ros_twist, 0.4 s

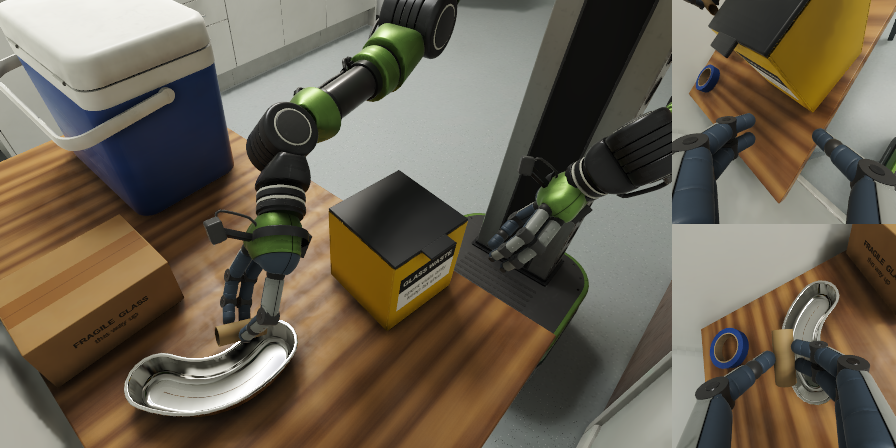R 850 -67 152, 62 5 -79, -25 -93 -26, 18, tips 0 -18 145, 12 16 146, -12 18 146. L 487 101 114, 64 -30 -70, -75 -44 -50, 62, tips 0 40 145, 12 -39 146, -12 -39 146. Camera 975 225 632, -49 -49 -72, -69 72 -2

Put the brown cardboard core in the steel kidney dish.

right_twist: {linear: {x: -0.001, y: -0.001, z: -0.088}, angular: {x: 0.00, y: 0.00, z: 0.00}}
right_gripper: {position: 0.003}
right_thumb: {thumb_x: 0.000, thumb_y: 0.000, thumb_z: 0.000}
right_index: {index_x: 0.000, index_y: 0.000, index_z: 0.000}
right_middle: {middle_x: 0.000, middle_y: 0.000, middle_z: 0.000}
left_twist: {linear: {x: -0.001, y: 0.001, z: -0.089}, angular: {x: 0.00, y: 0.00, z: 0.00}}
left_gripper: {position: 0.062}
left_thumb: {thumb_x: 0.000, thumb_y: 0.000, thumb_z: 0.000}
left_index: {index_x: 0.000, index_y: 0.000, index_z: 0.000}
left_middle: {middle_x: 0.000, middle_y: 0.000, middle_z: 0.000}
